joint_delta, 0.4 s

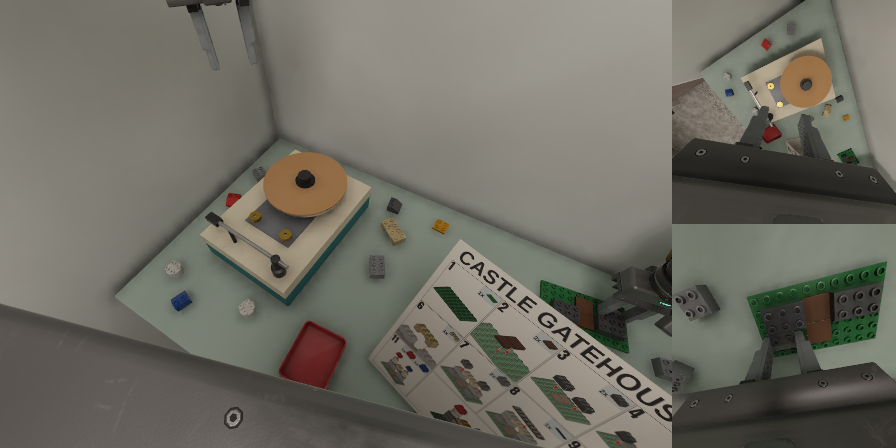R joints 90 63 -116 100 -64 -4 136, 444 -475 27, 0 0 -100, 18 98 0, 30. L joints 142 25 -129 95 -73 45 2, 519 261 404, 0 0 -100, 52 -85 0, 42. Torso joints 742. Base. Camera 118 18 627, 56 13 -82, 23 -97 0

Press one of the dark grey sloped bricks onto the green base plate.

R501502502502498499500514 L501500500499499501499500
